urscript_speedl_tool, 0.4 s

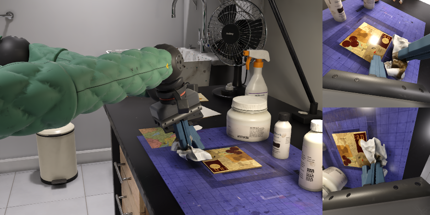R 57 330 817, 25 96 14, -86 28 -43, 2. L 96 363 864, 46 64 -62, -80 0 -59, 0. Camera 1144, 0 28 96, 100 1 0

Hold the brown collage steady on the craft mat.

speedl(in_tool([-0.022, 0.043, -0.008, -0.03, 0.00, 0.04]), a=5) # right
rq_move(255) # right
speedl(in_tool([0.001, 0.000, 0.001, 0.00, 0.00, 0.00]), a=5) # left
rq_move(255) # left
